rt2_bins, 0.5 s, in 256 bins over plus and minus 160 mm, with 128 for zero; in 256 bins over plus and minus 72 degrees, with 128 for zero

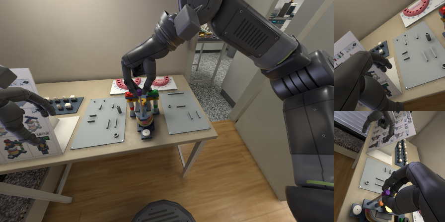R 437 -2 1060, -2 9 -100, 26 96 8, 2, tips 15 38 124, 24 59 126, 6 52 125, -10 43 56, -22 42 51. L 394 248 1013, 1 0 -100, -99 -17 -1, 74, tips 15 -2 124, 24 -91 126, 7 -92 125, -10 -40 66, -21 -39 59. Base. Camera 171 -17 1249, 67 -16 -72, -20 -98 4

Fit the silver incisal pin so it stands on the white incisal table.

0 128 128 100 128 128 128 255 128 128 128 128 128 128 128 128 128 128 128 128 128 128 128 128 128 128 128 128 128 57 128 128 128 128 128 128 128 128 128 128 128 128 128 128 128 128 128 128
